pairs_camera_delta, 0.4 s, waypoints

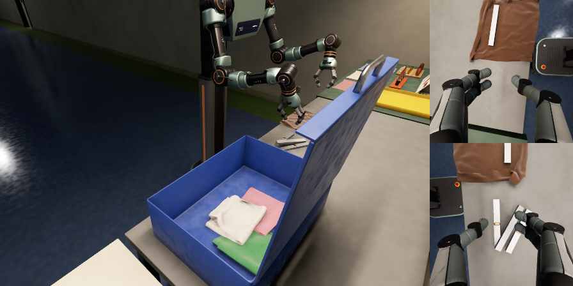R 354 -112 1162, 28 68 67, 74 29 -60, 45, tips 0 -32 145, 12 31 147, -12 31 146. L 612 -326 1417, -14 97 18, -77 -22 60, 34, tips 0 26 145, 12 -25 146, -12 -25 147. Base. Camera 1458, 0 -84 -54

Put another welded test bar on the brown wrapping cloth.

R: position x=-34 y=+16 z=-25 rotation rx=-0.2 ry=+1.0 rz=+0.6 thumb thumb_x=+0 thumb_y=-1 thumb_z=+0 index index_x=+0 index_y=+1 index_z=+0 middle middle_x=+0 middle_y=+0 middle_z=+0 | L: position x=-1 y=+0 z=-1 grip=+1 thumb thumb_x=+0 thumb_y=+1 thumb_z=+0 index index_x=+0 index_y=+0 index_z=+0 middle middle_x=+0 middle_y=+1 middle_z=+0 | base forward=+3 left=+29 turn_left=+1.2
